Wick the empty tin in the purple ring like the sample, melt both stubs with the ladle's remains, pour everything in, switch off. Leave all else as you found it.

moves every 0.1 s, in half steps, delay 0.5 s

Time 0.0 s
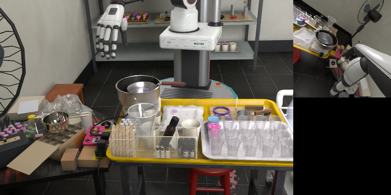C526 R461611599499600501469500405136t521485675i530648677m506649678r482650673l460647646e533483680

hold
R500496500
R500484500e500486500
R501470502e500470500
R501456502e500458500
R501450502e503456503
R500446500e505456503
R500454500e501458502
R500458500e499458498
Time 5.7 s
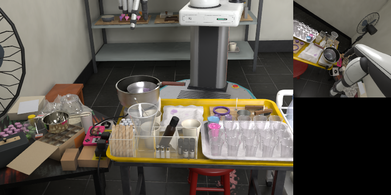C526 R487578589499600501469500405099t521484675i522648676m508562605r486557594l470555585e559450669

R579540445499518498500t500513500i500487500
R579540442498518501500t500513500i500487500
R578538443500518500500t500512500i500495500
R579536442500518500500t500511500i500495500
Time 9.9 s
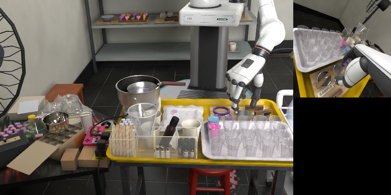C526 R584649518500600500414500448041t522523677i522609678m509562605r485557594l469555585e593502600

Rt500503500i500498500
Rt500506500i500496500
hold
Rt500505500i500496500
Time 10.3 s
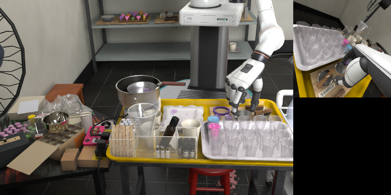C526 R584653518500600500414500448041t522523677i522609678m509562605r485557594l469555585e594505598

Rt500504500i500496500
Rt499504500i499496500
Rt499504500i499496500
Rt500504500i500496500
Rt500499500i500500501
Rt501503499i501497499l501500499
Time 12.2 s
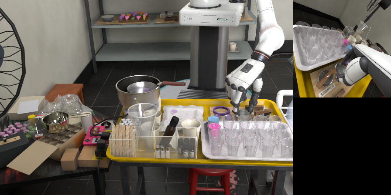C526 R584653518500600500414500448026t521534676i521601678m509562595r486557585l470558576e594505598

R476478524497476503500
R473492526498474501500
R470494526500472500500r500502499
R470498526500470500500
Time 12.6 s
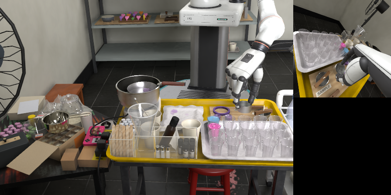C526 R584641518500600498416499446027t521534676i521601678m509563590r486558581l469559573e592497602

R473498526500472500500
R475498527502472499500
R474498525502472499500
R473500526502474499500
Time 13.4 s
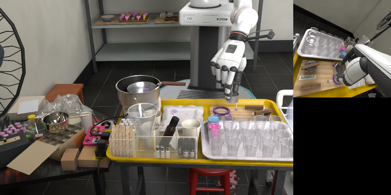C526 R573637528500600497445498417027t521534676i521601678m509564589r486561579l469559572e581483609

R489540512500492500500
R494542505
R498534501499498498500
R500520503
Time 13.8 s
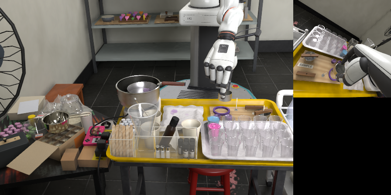C526 R568638533500600500461500408027t521534676i521601678m509564589r486561579l469559572e575480610

hold
hold
hold
R500498500
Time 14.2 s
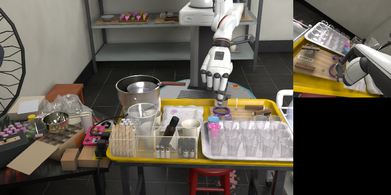C526 R566646535500600500467500406027t521534676i521601678m509564589r486561579l469559572e572485606

R500502497
R500504494
R500506494
R500508497
R500510500
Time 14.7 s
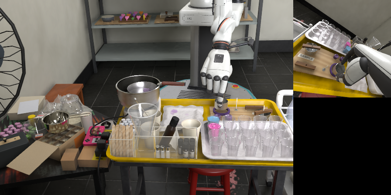C526 R566648535500600500467500405027t521534676i521601678m509564589r486561579l469559572e572487605

R498510501t499509498
R498508501
R498508501
R500498503
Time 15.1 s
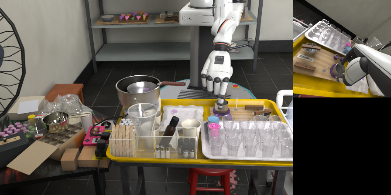C526 R566649534500600500467500405027t521534676i521601678m509564589r486561579l469559572e572488604

hold
R498496501
R498498501
hold
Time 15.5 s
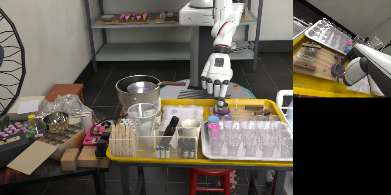C526 R566652534500600500467500405028t520533676i521600677m509564589r486561579l469559572e572490603

hold
hold
hold
R498500501
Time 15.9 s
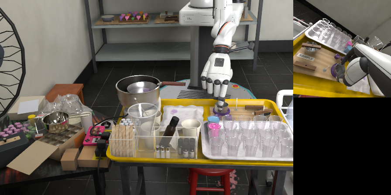C526 R566652534500600500467500405028t520533676i521600677m509564589r486561579l469559572e572490603

R498502501
Rt502511498i502492499
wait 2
R500500503
hold
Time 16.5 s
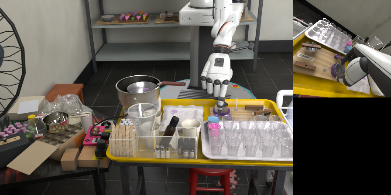C526 R566652534500600500467500405028t520533676i521600677m509564589r486561579l469559572e572490603

hold
R498502501
hold
R500500503
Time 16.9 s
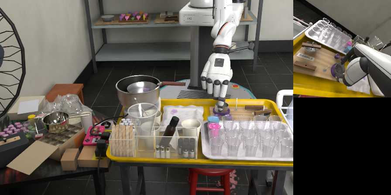C526 R566652534500600500467500405028t521533676i522600678m509564589r486561579l469559572e572490603

R498496501
R498498501
hold
R500502500
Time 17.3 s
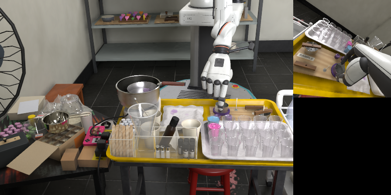C526 R566652534500600500467500405028t521533676i522601678m509564589r486561579l469559572e572490603

hold
hold
R498498501
R499498498
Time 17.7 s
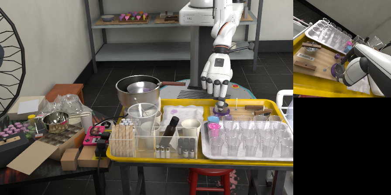C526 R566652534500600500467500405028t521534676i522601678m509564589r486561579l469559572e572490603

R500498500
hold
R498500501
R498502501
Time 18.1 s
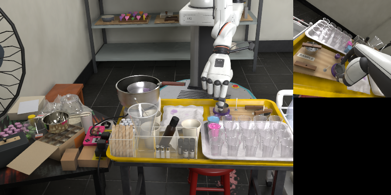C526 R566652534500600500467500405028t521534676i522601678m509564589r486561579l469559572e572490602

hold
hold
R496496501
hold
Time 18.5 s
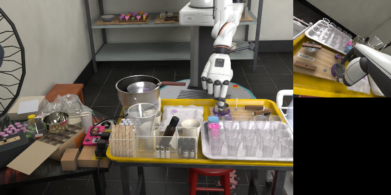C526 R566652534500600500467500405028t521534676i522601678m509564589r486561579l469559572e572490603

R500500503
hold
R500502503
hold
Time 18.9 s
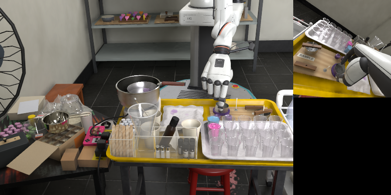C526 R566652534500600500467500405028t521533676i522601678m509564589r486561579l469559572e572491602

R497500503
R497498503
R498498504
hold
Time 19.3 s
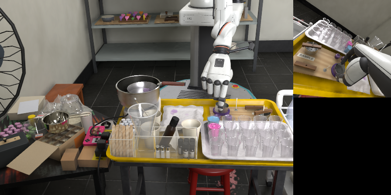C526 R566652534500600500467500405028t521534676i522601678m509564589r486561579l469559572e572490603

R500500503
hold
R500502503
R500500503
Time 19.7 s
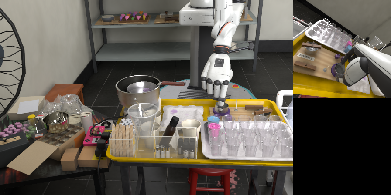C526 R566652534500600500467500405028t521534676i522601678m509564589r486561579l469559572e572490603

R498498504
R500498503
hold
Rt501509499
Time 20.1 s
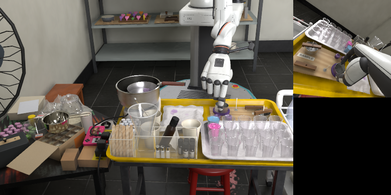C526 R566652534500600500467500405028t521534676i522601678m509564589r486561579l469559572e572490603

R498502501
hold
hold
R500498503
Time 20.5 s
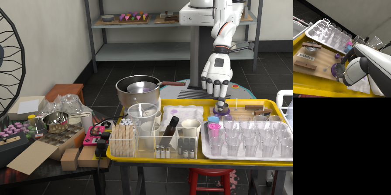C526 R566652534500600500467500405027t521534676i522602678m509564589r486561579l469559572e572490603

R500496503
R499496498
hold
R500500500
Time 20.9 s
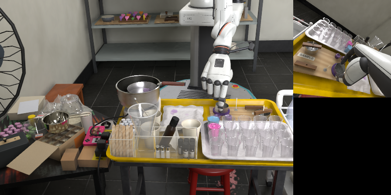C526 R566652534500600500467500405028t522534676i522601678m509564589r486561579l469559572e572491602

hold
R498502501
hold
R498500501
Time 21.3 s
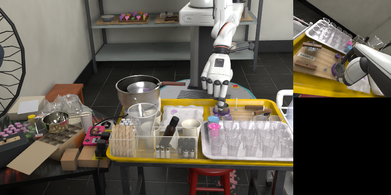C526 R566652534500600500467500405028t522534676i522601678m509564589r486561579l469559572e572490603

R500500500
R500502500
hold
R500502503500500500500
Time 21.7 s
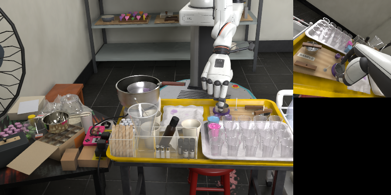C526 R566653534500600500467500405028t522534676i522601678m509564589r486561579l469559572e572491602

R500500503503500500500
hold
hold
hold
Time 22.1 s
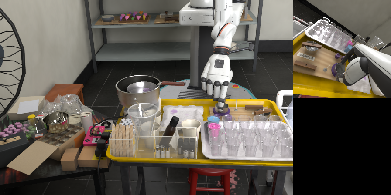C526 R566653534500600500467500405028t521534676i522601678m509564589r486561579l469559572e572491602

R498498501
hold
hold
hold
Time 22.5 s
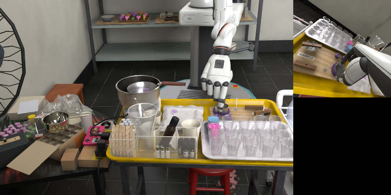C526 R566653534500600501467501405027t521534676i522601678m509564589r486561579l469559572e572491602

hold
Ri500491498
Rt501504499i500496499
Rt500499500i501500500
Ri501501500
Rt500498500i501502500
Rt500498500i500502500
Rt500497500i500503500
Rt500494500i499504500m500498507r500499502l500500503
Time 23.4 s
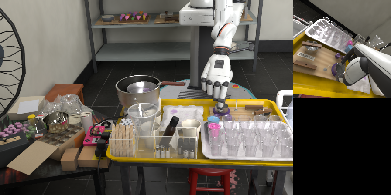C526 R566653534500600501467501405028t522534676i522602678m509564589r486561579l469559572e572491602

Ri499503500m500499508r500497509l500499505
Ri499501500m500499508r500498506l502496506
Rm500500509r500498509l501497507
R501482502m500499508r500499507l500500504
R501460502m500499507r500499506l500501504
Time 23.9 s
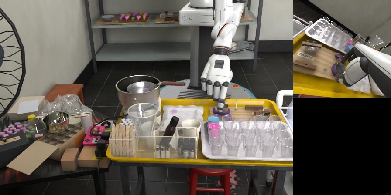C526 R566653534500600501467501405033t521530677i523605678m509564589r486561579l469559572e572491602

R508446503497500500500l501500502
R521446506496500501500r500500501l501499503
R538460510494500502500
R552478511491500502500r500500501
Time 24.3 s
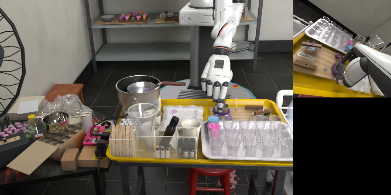C526 R566653534500600502467501406038t522526677i522607678m509562601r486558589l469556580e572491602

R553492512490500504500
R547498512491500502500
R533500508494500502500
hold
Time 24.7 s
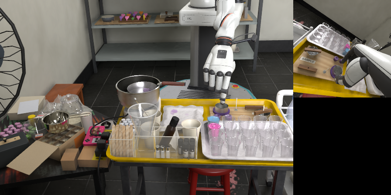C526 R569642534499600499467499406037t522526677i522607678m509562605r486557593l470556584e573484607

hold
hold
hold
hold
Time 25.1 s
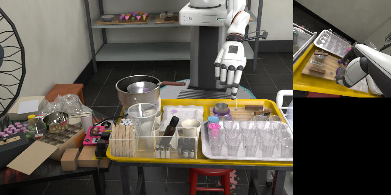C526 R580641536497600492467492406037t522526677i522607678m509562605r486557594l470556584e581482609

hold
R501498502
hold
hold
Rt500501500
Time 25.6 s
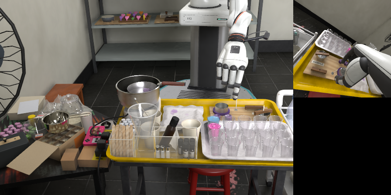C526 R581641536497600492467491406037t522526677i522607678m509562605r486557594l470556584e583482609

R498504501t500507500i500494500
R498510501t500512500i500489500
R498512501t500512500i500489500
R500510500499500498500t500511500i500488500
R500512500t499510500i500488500
R498512501t500502500i500496500
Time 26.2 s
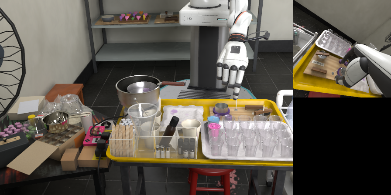C526 R581641536497600492467491406037t522526677i522607678m509562605r486557594l470556584e583482609

R498512501t501508498i501491498m500500498r500500498l501500499
R498512501t500501500i500498500m500501500r499500500l501500500
R500512503t500502500i500497500
R500510503t499500501m500500501r500500501
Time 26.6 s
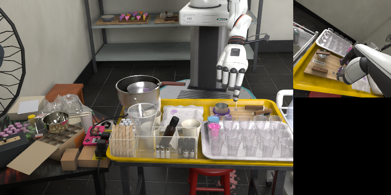C526 R581644536497600491467491406016t522540677i522593678m509562605r486557594l470556584e583485608

Rt500507498i501493498r500500499
R498500501t502520494i503480493m500500496r500500496l500500497
Rt500502500i500499500m499500500r500499500l500499500
Rt501508498i501494498m500500498r500500498l500500498
